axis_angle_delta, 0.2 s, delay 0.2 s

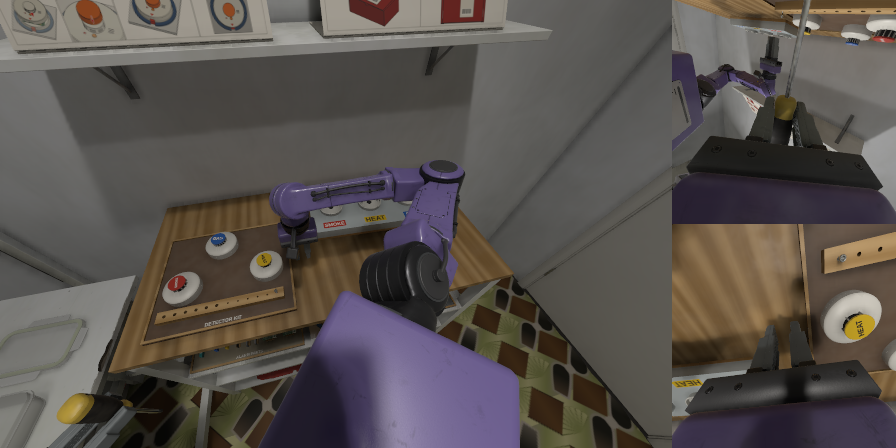R 340 -346 99, -1 0 -100, 77 64 -1, 20. L 396 81 194, 1 -100 -6, 100 1 0, 28. Base. Head -62 49. Camera 86 -69 647, 30 -58 -76, -89 -46 0

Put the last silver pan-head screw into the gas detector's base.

right position: 2.4 9.9 -0.9; rotation: 0.36 -0.68 0.64 0.7
left position: 0.0 0.0 0.0; gripper: 0.0
base: 0.0 0.0 0.0
